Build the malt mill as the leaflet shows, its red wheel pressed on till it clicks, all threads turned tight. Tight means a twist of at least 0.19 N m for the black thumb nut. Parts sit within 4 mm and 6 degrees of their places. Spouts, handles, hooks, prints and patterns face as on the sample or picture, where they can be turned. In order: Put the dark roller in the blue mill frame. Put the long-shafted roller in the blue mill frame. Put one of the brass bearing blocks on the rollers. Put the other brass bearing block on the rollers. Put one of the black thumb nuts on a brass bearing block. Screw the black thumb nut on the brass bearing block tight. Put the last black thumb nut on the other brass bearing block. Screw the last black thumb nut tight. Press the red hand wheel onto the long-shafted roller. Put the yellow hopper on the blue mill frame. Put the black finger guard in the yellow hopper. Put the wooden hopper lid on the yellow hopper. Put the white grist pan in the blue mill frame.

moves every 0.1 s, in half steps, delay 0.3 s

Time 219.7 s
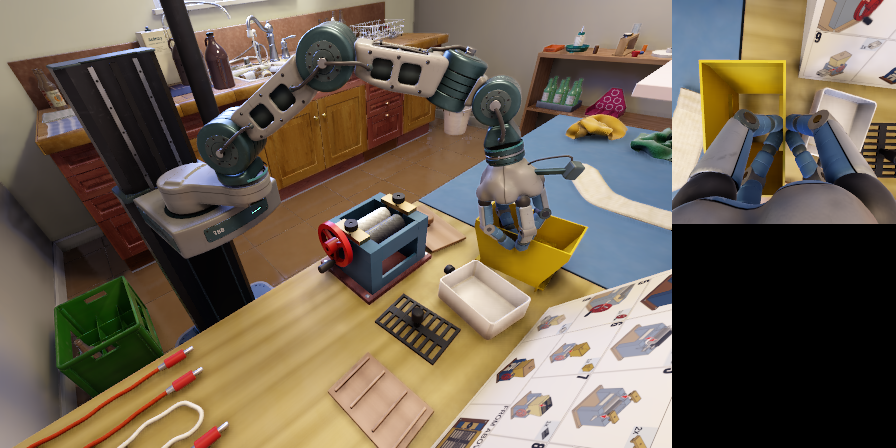C536 R580604367524594476403524497007t500488657i514500658m500513658r488500658e497523400

R498486502r529500480
R496470502
R493454505
R483436506500502498500
R469422508
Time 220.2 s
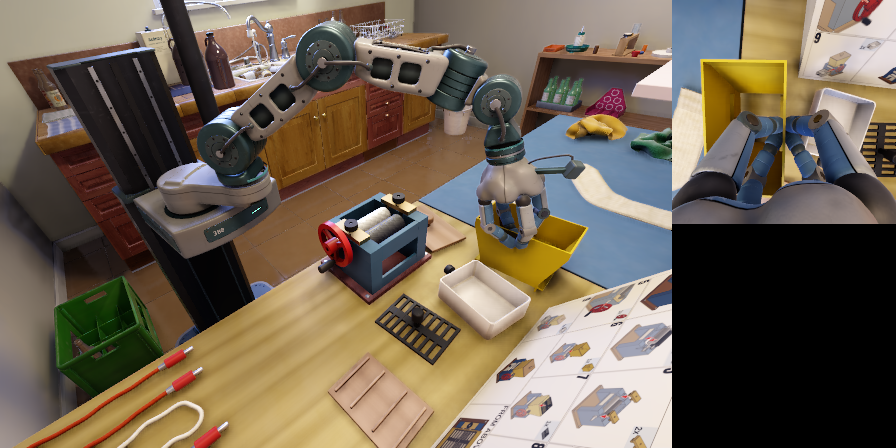C536 R579602367524594476403524497003t500490657i512500656m500512657r489500657e497522400

R457414507502502498500
R448410506504504498500
R440412505504504498500
R436416507504504496500
R428424508504504496500
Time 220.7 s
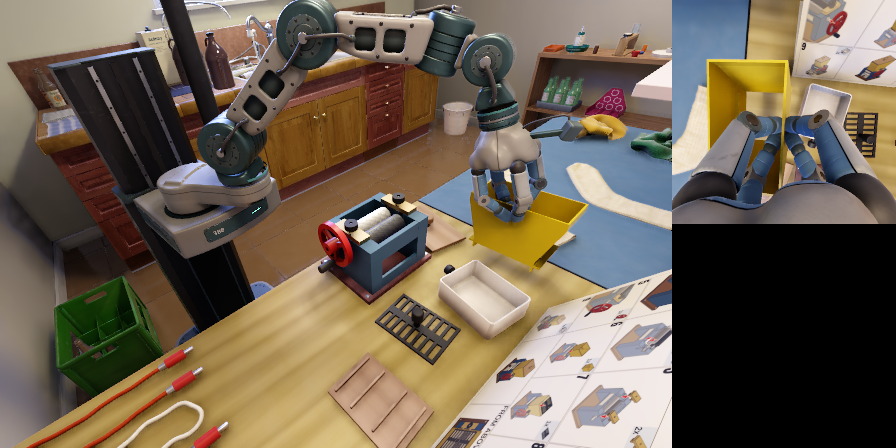C536 R572584369525594476403525498003t500490657i512500656m500512657r489500657e486509402

R418432507506506497500
R408446509506506497500i475500483m499472481
R403460511504504498500
R399474512504504498500m499472481
R397484512504504498500m499472481
